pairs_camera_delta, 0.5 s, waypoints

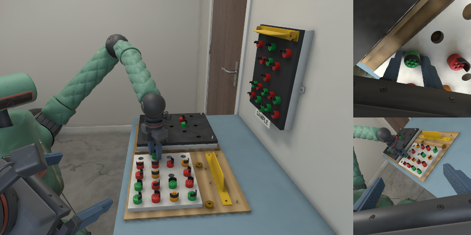R -157 102 381, 34 2 94, 78 55 -29, 110. L -84 145 944, 0 91 41, 65 32 -69, 36. Base. Camera 561, 1 -91 -41

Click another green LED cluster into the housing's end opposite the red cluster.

R: position x=+0 y=+0 z=+0 | L: position x=+0 y=-27 z=-12 grip=-22 | base forward=+0 left=+0 turn_left=+0.0
